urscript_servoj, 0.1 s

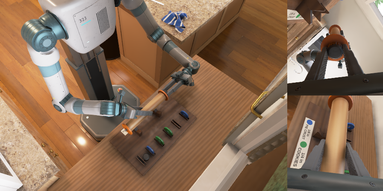R joints 2 12 -16 124 -137 81 -72, 491 -29 155, 35 67 -65, 88 0 47, 49. L joints 7 23 -8 83 -66 86 55, 489 132 159, -1 -100 0, 85 -1 53, 37. Torso joints 899. Base. Camera 839 -405 1248, -34 35 -87, 72 70 -1
servoj([0.0359, 0.2026, -0.2803, 2.1607, -2.3926, 1.4111, -1.2504]) # right
rq_move(157) # right
servoj([0.1304, 0.4001, -0.1399, 1.4407, -1.1529, 1.5033, 0.9637]) # left
rq_move(181) # left
set_torso([0.899])
set_base([0.000, 0.000, 0.0000])

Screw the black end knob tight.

servoj([0.0360, 0.2048, -0.2795, 2.1602, -2.3876, 1.4108, -1.2526]) # right
rq_move(177) # right
servoj([0.1193, 0.3488, -0.0654, 1.4439, -1.2150, 1.5548, 0.3710]) # left
rq_move(193) # left
set_torso([0.900])
set_base([0.000, 0.000, -0.0004])
